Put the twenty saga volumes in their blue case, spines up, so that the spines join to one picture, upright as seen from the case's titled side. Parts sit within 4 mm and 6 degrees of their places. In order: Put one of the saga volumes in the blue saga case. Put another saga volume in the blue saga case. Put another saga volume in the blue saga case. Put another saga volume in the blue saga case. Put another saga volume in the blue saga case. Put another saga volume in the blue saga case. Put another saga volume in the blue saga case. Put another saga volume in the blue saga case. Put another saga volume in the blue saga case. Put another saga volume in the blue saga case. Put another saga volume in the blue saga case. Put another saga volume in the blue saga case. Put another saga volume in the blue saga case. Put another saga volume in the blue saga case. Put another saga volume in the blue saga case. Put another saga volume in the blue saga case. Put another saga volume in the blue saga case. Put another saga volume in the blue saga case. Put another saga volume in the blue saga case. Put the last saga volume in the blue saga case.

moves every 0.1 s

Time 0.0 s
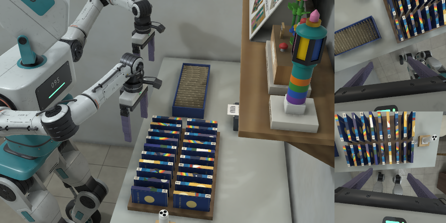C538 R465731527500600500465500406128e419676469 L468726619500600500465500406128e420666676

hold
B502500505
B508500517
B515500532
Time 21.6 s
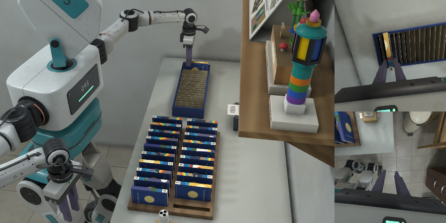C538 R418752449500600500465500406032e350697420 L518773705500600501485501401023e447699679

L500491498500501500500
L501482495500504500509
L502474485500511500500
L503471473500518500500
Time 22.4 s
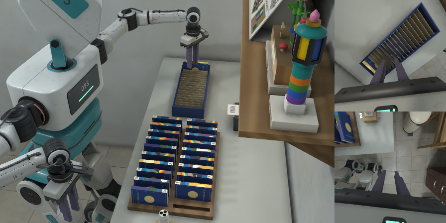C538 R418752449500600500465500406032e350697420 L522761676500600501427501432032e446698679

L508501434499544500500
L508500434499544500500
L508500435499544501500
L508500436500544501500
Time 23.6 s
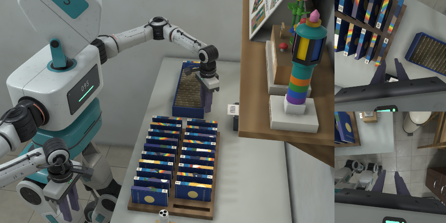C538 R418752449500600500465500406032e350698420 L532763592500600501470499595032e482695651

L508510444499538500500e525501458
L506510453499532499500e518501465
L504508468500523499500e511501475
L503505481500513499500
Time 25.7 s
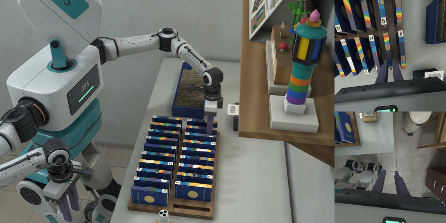C538 R418752449500600500465500406032e350698420 L535774572500600500514500599014e492699633

hold
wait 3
L500491500
L500479500
L500460500
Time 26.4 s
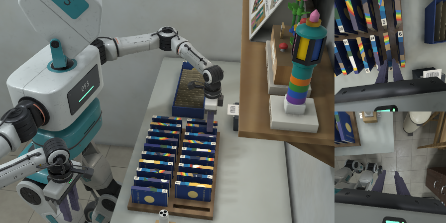C538 R419752449500600500465500406032e350698420 L535770572500600500514500599014e492697633

L499446501500499500500e499477500
L498443507500495500500e496475505
L497450515500488500500e495479508
L495467527500478501500e490488519
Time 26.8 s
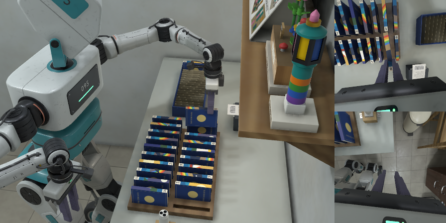C538 R418752449500600500465500406032e350697420 L535747575501600500505500600014e490688636

L492483538500469501500e485496530
L490495550500460501500e480502538
L489499557500453500500e475503541
L488501560501451501500
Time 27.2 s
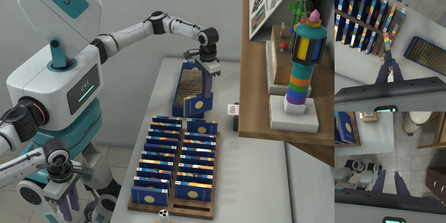C538 R418752449500600500465500406032e350698420 L531743596501600500450501586014e481688652

L488499560500451501500
L488499559500451501500
L488500560500450501500
L488500560501450501500
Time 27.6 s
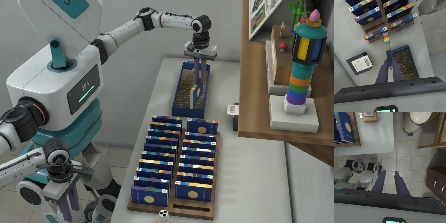C538 R419752449500600500465500406032e350698420 L526743622500600500404500529014e467692667

L488500560501451501500
L489499559500451500500
L488500559500451500500
L488500560501451500500
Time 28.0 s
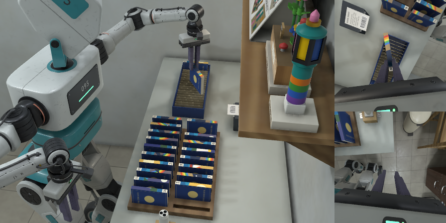C538 R418752449500600500465500406032e350698420 L520743648500600500410500456014e453696676

L489500559501451500500
L489500557500453500500
L489500553500456500500
L492501542500465500500
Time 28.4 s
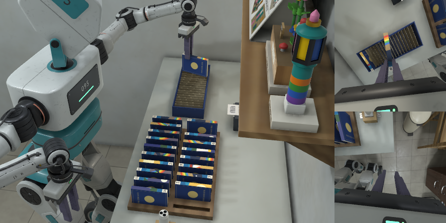C538 R419752449500600500465500406032e350698420 L515743673500600500461500408014e444698680

L495503530501475500500
Re500499500 L497511517501486500500e495506502
L499519508500494500500
L500526502
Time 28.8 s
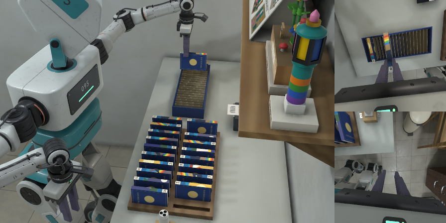C538 R418752449500600500465500406032e350697420 L513747682500600500485500401014e441700681

L500529500
L500522499
L500514499500500499500
hold
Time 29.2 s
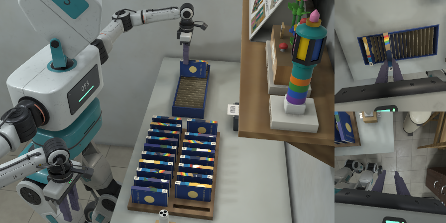C538 R419752449500600500465500406032e350697420 L513757682500600500485500401014e439701681

L500501500
hold
hold
L501501499
L502504498501500500500
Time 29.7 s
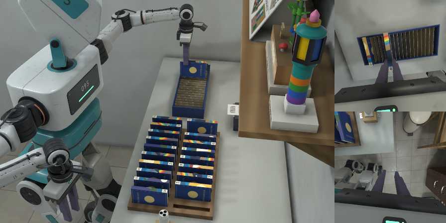C538 R418752449500600500465500406032e350697420 L513758682500600500485500401014e439701681

L501507499
L500508500
L500508500
L500507500
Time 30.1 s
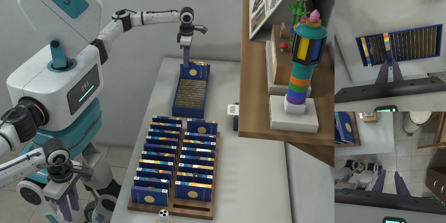C538 R418752449500600500465500406032e350697420 L514761682500600501485501401014e439701681

L500505500
L499504500
hold
hold
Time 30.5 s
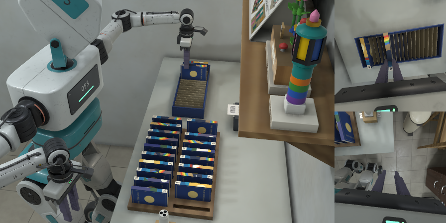C538 R419752449500600500465500406032e350697420 L514763681501600501485501401014e438701682

hold
L500508500
L500517500
L500520500
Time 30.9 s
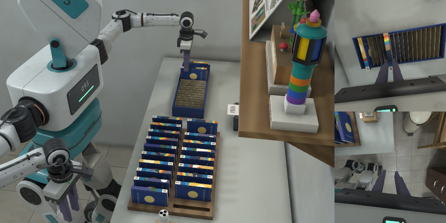C538 R419752449500600500465500406032e350697420 L514768681500600501485501401014e438701682

L500518500
L500513500
L500507500500500500510
L500503500500500500509
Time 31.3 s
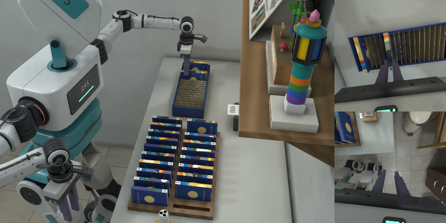C538 R419752449500600500465500406032e350697420 L514773681500600501486501401014e439701681

hold
hold
hold
hold
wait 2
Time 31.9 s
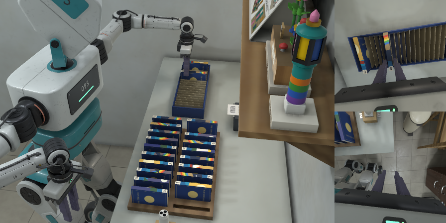C538 R418752449500600500465500406032e350697420 L514773681500600501486501401023e439701681

L500498500
L500491498500501500500
L499482494500504500509
L497473484500512500500
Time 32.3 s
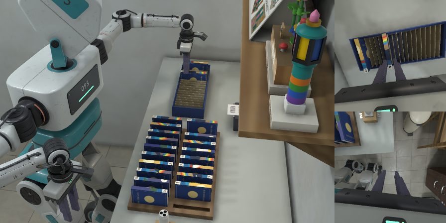C538 R419752449500600500465500406032e350697420 L514767679500600501481501402023e438701681

L495471471500521501500
L493481456500532501500
L491493443500541501500e504501498
L489499435500546501500e509500497
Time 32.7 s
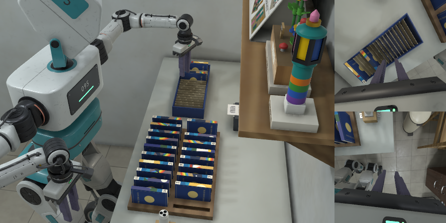C538 R418752449500600500465500406032e350697420 L511761659500600501434501425032e439701681

L489499432499548500500e514497496
L489500431499549501500e521495493
L489501431499550501500
L489501430499550501500
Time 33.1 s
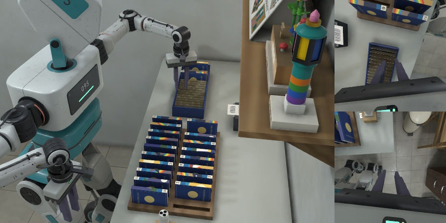C538 R418752449500600500465500406032e350697420 L506761629500600501401500490032e448699678

L489500430499549501500
L489500430499549500500e541487475
L489500431499549500500
L489501432499549500500
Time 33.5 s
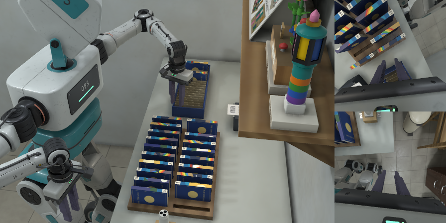C538 R418752449500600500465500406032e350697420 L501760599500600501420500560032e466693668

L489504431499549501500
L489507430499549501500
L490509432499548500500e539493444
L491511440499543500500
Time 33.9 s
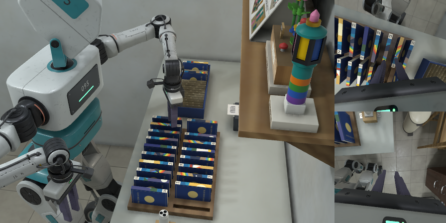C538 R419752449500600500465500406032e350697420 L496764569500600501481499598032e485690646

L493510450498536500500
L495508465498525500500
L498505478499515499500
L500502490
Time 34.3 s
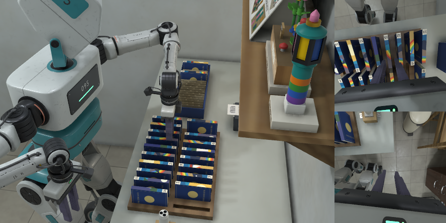C538 R418752449500600500465500406032e350697420 L494767556500600501515499599032e492691631

L500500497499501500500
hold
hold
L501507500
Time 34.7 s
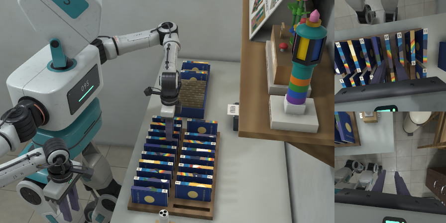C538 R418752449500600500465500406032e350697420 L494767556500600500515500599032e492691631

L502514500
L501516500
L500513500
L500508500
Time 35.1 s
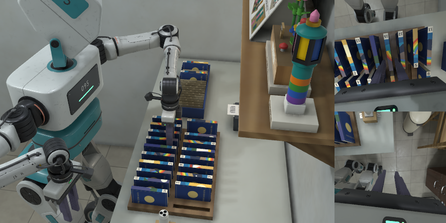C538 R418752449500600500465500406032e350697420 L494773556500600500514500599032e493694630

L500505500
hold
hold
L500500500500500500468
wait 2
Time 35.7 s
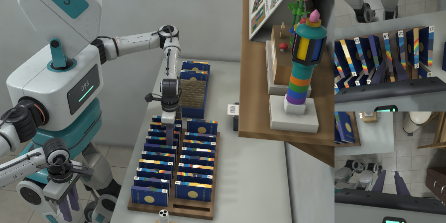C538 R418752449500600500465500406032e350697420 L494774556500600500514500599032e493695630

hold
hold
hold
hold
hold
